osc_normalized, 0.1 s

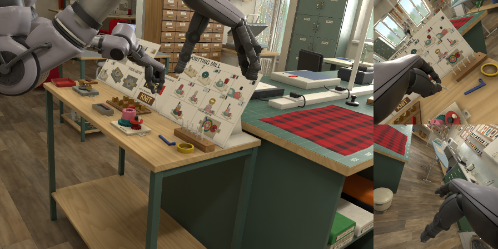R 429 -279 389, 1 0 -100, 100 0 1, 96, tips 15 -12 123, 26 105 124, 5 106 125, -16 106 122, -40 102 103. L 365 387 174, 11 6 -99, -90 -41 -12, 0, tips 15 -39 124, 21 -54 125, 5 -44 71, -11 -40 63, -27 -37 57. Base. Camera 302 -865 496, 14 93 -33, 99 -12 9

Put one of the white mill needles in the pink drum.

[0.000, 0.000, 0.000, 0.000, 0.000, 0.000, -1.00, 0.000, 0.000, 0.000, 0.000, 0.000, 0.000, 0.000, 0.000, 0.000, 0.000, 0.000, 0.000, 0.000, 0.000, 0.000, -0.127, 0.086, -0.012, 0.004, 0.002, 0.181, 1.00, 0.000, 0.000, 0.000, 0.000, 0.000, 0.000, 0.000, 0.000, 0.000, 0.000, 0.000, 0.000, 0.000, 0.000, 0.000, 0.000, 0.000, 0.000]
